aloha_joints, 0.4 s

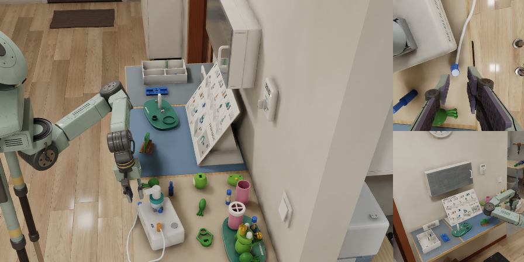R joints -34 103 69 129 76 95 5, 550 -204 69, 17 -7 -98, -96 22 -18, 28. Torso joints 588. Base. Camera 423 -1437 1333, 21 76 -62, 97 -24 4
[-0.600, 1.804, 1.206, 2.254, 1.335, 1.650, 0.089, 0.23, 0.588, 0.000, 0.000, 0.000]

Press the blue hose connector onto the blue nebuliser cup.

[-0.592, 1.759, 1.302, 2.260, 1.428, 1.597, 0.106, 0.23, 0.588, 0.000, 0.000, 0.000]
